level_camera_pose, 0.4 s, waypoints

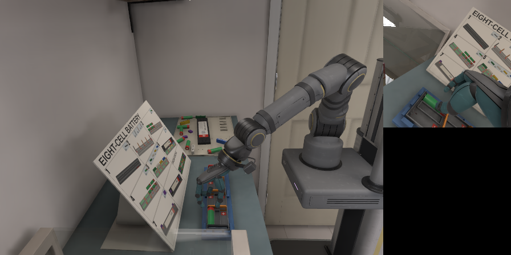R 22 455 517, -2 97 -23, -100 0 8, 16, tips 13 20 105, 13 60 106, 6 37 61. Base. Camera 1389, -2 41 91, 100 6 0
R505614379498597477400500508016t500500500i500500500m500500500 B500500500

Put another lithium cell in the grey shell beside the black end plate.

R506611379498597477400500508016t500499500m500499501
